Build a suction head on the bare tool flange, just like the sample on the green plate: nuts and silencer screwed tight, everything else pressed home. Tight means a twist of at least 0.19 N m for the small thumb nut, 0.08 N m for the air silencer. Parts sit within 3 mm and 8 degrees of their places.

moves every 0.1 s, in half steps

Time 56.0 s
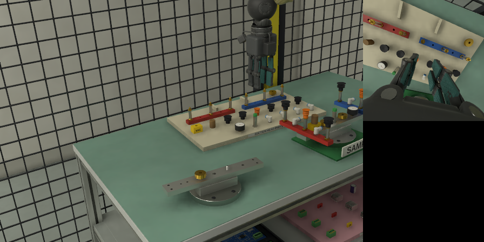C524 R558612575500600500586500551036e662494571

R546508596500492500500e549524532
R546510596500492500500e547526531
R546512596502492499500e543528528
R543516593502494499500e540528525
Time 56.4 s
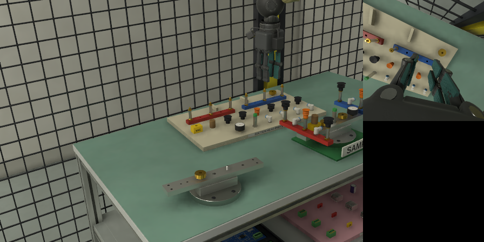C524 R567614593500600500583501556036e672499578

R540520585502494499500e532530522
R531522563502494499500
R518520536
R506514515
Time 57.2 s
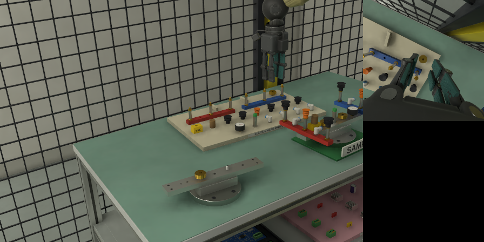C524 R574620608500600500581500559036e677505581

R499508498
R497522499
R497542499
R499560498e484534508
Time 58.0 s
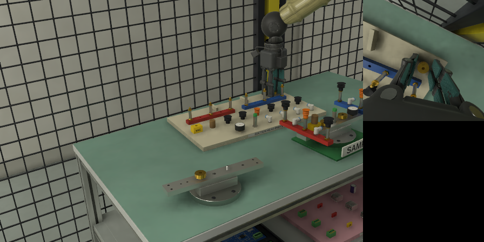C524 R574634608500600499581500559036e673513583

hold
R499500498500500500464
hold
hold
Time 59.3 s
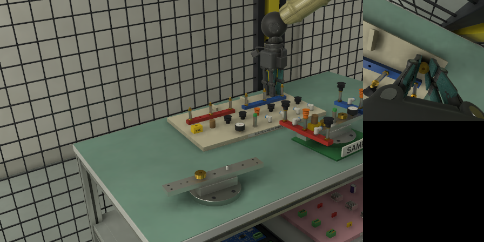C524 R574634608500600499581500559020e673513583

hold
hold
hold
R500486500
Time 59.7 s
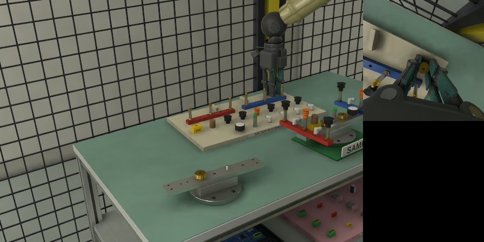C524 R574634608500600499581500559020e673513583

R499468498500498500500
R500444494500496500500
R496426484500488500500e521466494
R487424460500466500500e517468493
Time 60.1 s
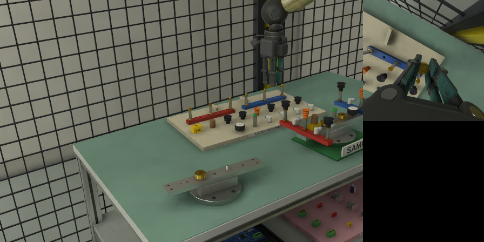C524 R573624606500600500578500563020e676507582

R477432436500446500500e505472492
R469448420501432497500e494478490
R465462411499424498500e486488491
R466474408499420498500e481492490
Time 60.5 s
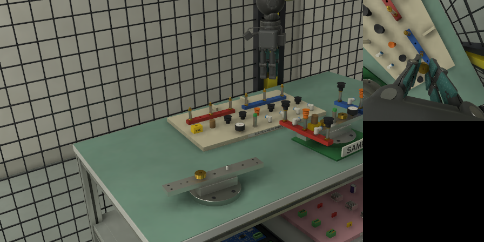C524 R566611588501600500532500595020e675502580

R466480408500420500500e477496492
R466484408500420500500e473498491
R466488408498420501500e469502491
R466492406498420501500e466504490
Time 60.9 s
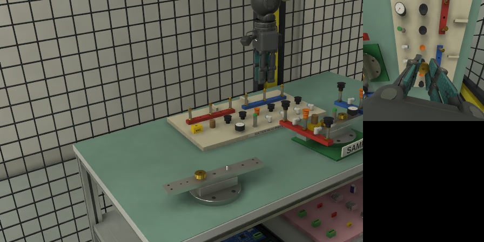C524 R559608568500600500472500596020e670501577

R464494409500422500500e461506487
R467496410500422500500e458508486
R466498408500420500500e458510486
R466498408500420500500e455510483
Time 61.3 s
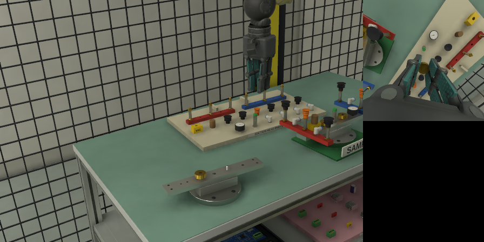C524 R552607548500600501422500563020e661503574

R466500408500420500500e452510482
R467502410497420499500e450514481
R467504410497422499500e449514479
R464506409500422500500e447516475
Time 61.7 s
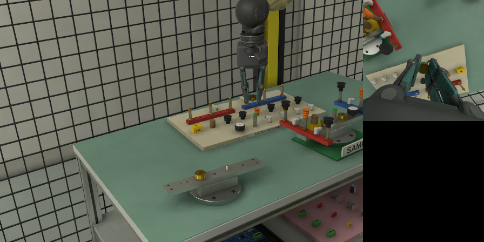C524 R544608528501600500400501507020e649505570

R466506408501420502500e447518474
R466506408498420501500e446518472
R467508410498420501500e443522471
R467510410500420500500e442524467
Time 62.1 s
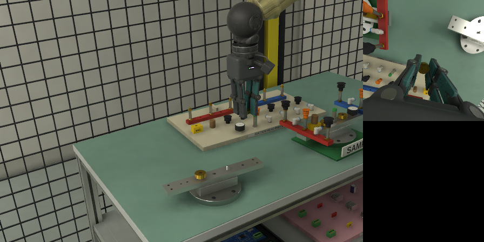C524 R538609511501600500411501455020e637509563

R466514408500420500500e441524463
R464514409500420500500e442524460
R467516410498422501500e444526460
R467518410498422501500e445530459
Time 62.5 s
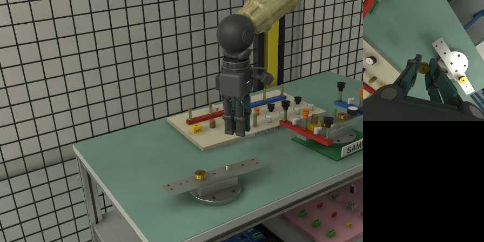C524 R530612491501600500452501412020e624514554

R467520410501422502500e444532455
R468524414501424502500e445534453
R472528423500432500500e454534458
R480526448498454501500
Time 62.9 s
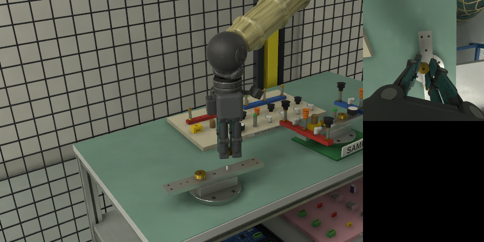C524 R523618471501600500511500401020e612522544

R491522471498476501500
R496512491499490503500
hold
R500500500500500500500
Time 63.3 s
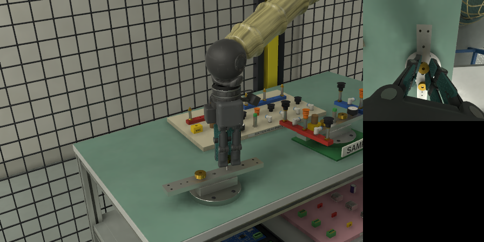C524 R522621469500600500518500402020e609524542

hold
hold
R500506500
R500512500499500498500
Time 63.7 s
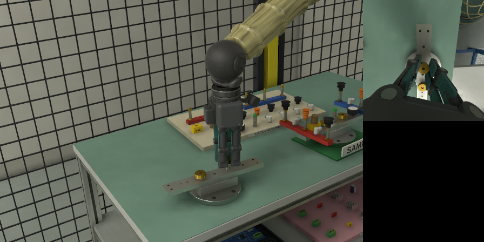C524 R522622469500600500518500402020e609525542

R500514500
R500512500
hold
hold
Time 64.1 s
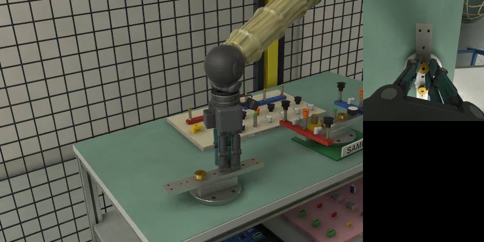C524 R522624469501600500518500402020e609526542

hold
R499504498500516500500
R499508498500536500500e499500498
R502506499500564500500e499494496
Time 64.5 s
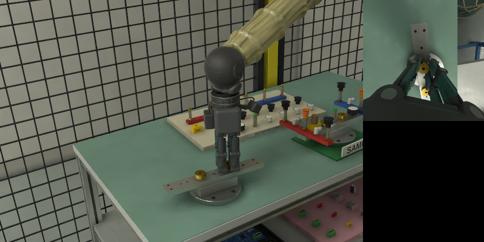C524 R522625469501600500505500400020e608526541

R499500498500590500500e500484494
R499500498500602500500
R499500498500604500500e498478490
R499500498500604500500
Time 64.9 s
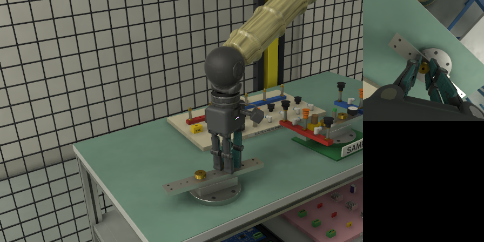C524 R522625469501600499430500429020e608522539

R500500500500604500500e498476488
R499500498500604500500
R500500500500604500500e499474486
R499500498500604500500
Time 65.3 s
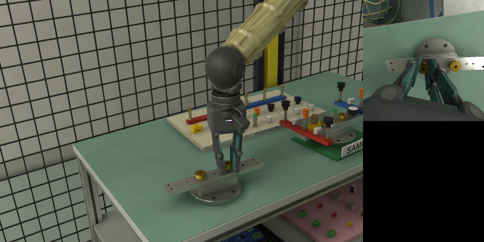C524 R522625469500600499400500499020e608516536

R500500500501604502500e497470482
R499500498501604502500
R500500500500604500500e497466475
R500500500500604500500
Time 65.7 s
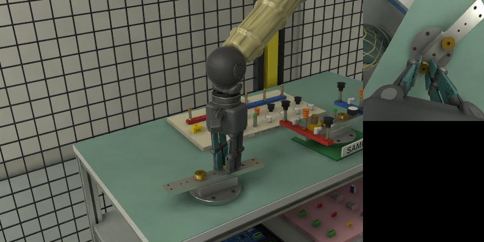C524 R522625469500600500429500570020e607509531

R500500500501604502500e497464471
R500500500501604502500
R500500500500604500500e495464465
R500500500500604500500
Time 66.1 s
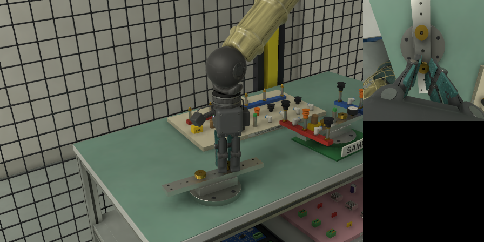C524 R522625469500600500500500600020e606501524

R500500500501602502500e494462457
R500500500501602502500
R500500500498604501500
R500500500500604500500e495464448
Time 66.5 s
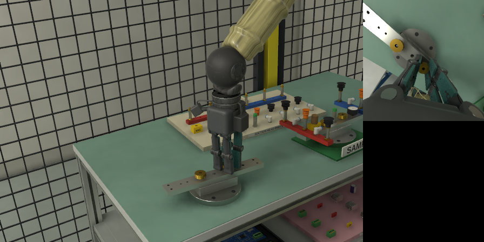C524 R522625469500600500570500571020e605492514

R500500500501604502500
R500500500501604502500e496466441
R500500500500602500500
R500500500500590500500
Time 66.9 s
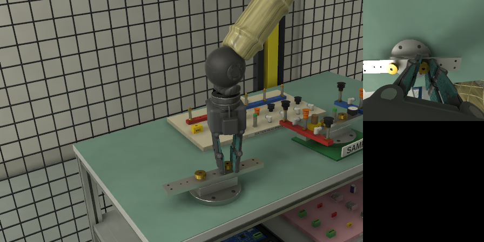C524 R522625469500600500599500511020e604486502

R500500500501576502500e496478450
R500500500501556502500
R500500500501536502500
R500500500501518502500
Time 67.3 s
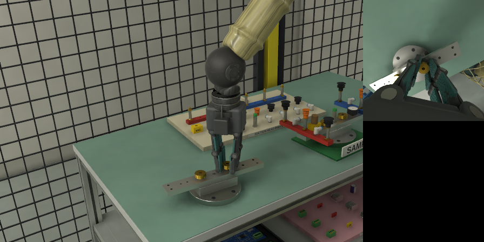C524 R522625469501600500594500467020e603482494

hold
hold
R500500500500500500515
R500500500500498500510
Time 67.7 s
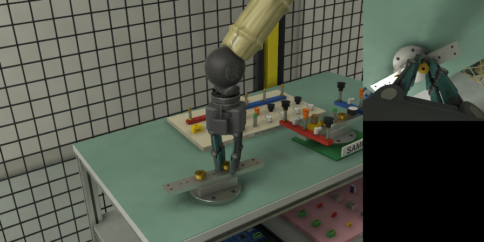C524 R522625469501600500594499465030e603482494

R500500500501472502500
R499498498501440502500e503514535
R500500500502414499500
R501500502502400499500e503530563
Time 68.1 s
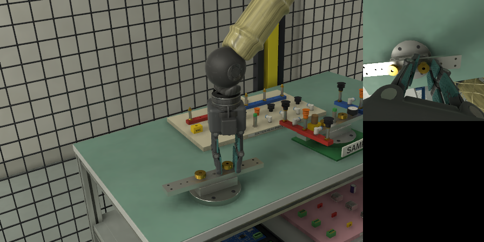C524 R522625469500600501599500514030e604485500

R500500500500394500500
R500500500500390500500e506538566
R500502500500390500500
R500502500500390500500e505542556
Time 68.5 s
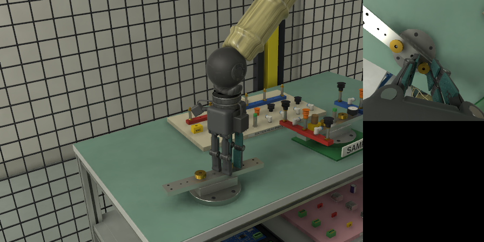C524 R522625469499600500557500582030e605492514

R500500500502390499500
R500500500502392499500e504542550
R501500497500392500500
R500500500500392500500e506542543
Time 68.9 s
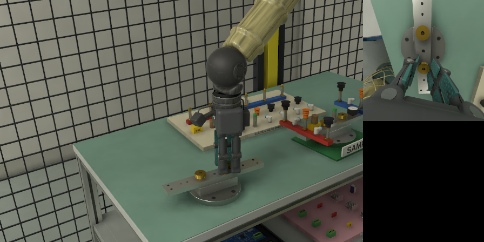C524 R522625469499600500478500598030e606501525

R500500500502392499500
R500500500502394499500e504540533
R499500498500396500500
R502502499500396500500e504536526
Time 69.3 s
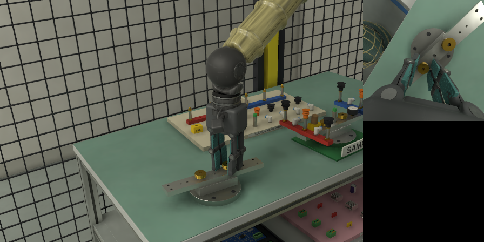C524 R522625469499600500420500560030e607510532

R500500500500396500500
R500500500500396500500e505534524
R499500498500396500500
R502502499502396499500e502530516
